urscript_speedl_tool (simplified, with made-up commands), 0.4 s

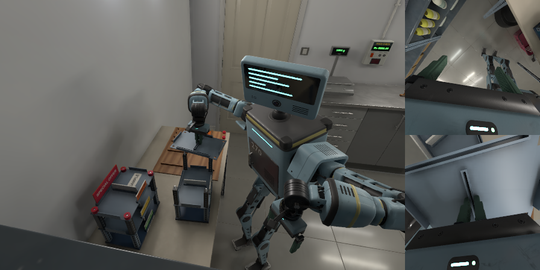R -23 727 965, 0 100 1, -92 0 38, 10. L 276 714 410, 0 100 0, -37 0 93, 110. Base. Camera 1032, 0 58 82, 100 0 0

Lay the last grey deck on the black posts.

right: speedl(in_tool([0.109, -0.049, -0.004, 0.01, 0.01, 0.99]), a=5)
right: rq_move(254)
left: speedl(in_tool([0.000, 0.000, 0.000, 0.00, 0.00, 0.00]), a=5)
left: rq_move(0)
set_base([0.000, 0.000, 0.000])
